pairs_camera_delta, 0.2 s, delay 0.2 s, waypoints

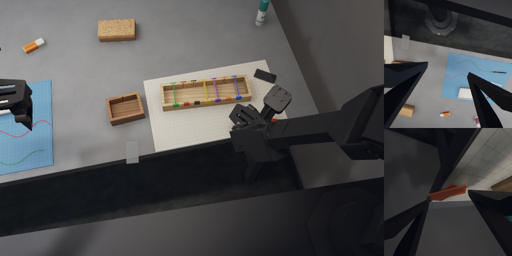R 199 -12 831, 48 -17 86, -74 -60 30, 66. L -346 -3 619, 4 47 88, -99 13 -3, 66. Camera 767, 0 -43 -90

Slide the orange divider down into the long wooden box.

R: position x=+0 y=+2 z=+4 rotation rx=+0.0 ry=-0.1 rz=+0.1 grip=-1 | L: position x=+0 y=+0 z=+1 rotation rx=-0.6 ry=-0.1 rz=+0.2
